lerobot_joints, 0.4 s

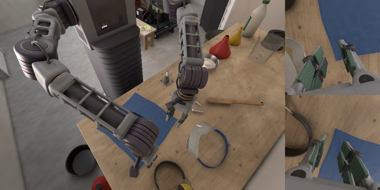R joints 95 28 -112 51 -73 78 -82, 750 -284 56, -1 1 -100, -98 -21 1, 38. L joints 92 0 -104 45 -72 71 -35, 712 -81 64, 4 -20 -98, -98 -21 1, 38. Torso joints 371. Camera 861 -346 626, -49 34 -80, 62 78 -5
{"right_j1.pos": 95.4, "right_j2.pos": 27.8, "right_j3.pos": -111.6, "right_j4.pos": 50.9, "right_j5.pos": -73.5, "right_j6.pos": 78.4, "right_j7.pos": -81.9, "right_grip.pos": 34, "left_j1.pos": 92.0, "left_j2.pos": -0.3, "left_j3.pos": -104.2, "left_j4.pos": 45.4, "left_j5.pos": -71.5, "left_j6.pos": 71.4, "left_j7.pos": -35.2, "left_grip.pos": 34, "t1.pos": 371.0}

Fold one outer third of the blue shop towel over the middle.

{"right_j1.pos": 95.4, "right_j2.pos": 27.4, "right_j3.pos": -112.6, "right_j4.pos": 50.6, "right_j5.pos": -72.7, "right_j6.pos": 77.5, "right_j7.pos": -82.2, "right_grip.pos": 34, "left_j1.pos": 91.4, "left_j2.pos": -0.6, "left_j3.pos": -104.4, "left_j4.pos": 45.1, "left_j5.pos": -71.8, "left_j6.pos": 70.7, "left_j7.pos": -35.5, "left_grip.pos": 34, "t1.pos": 370.5}
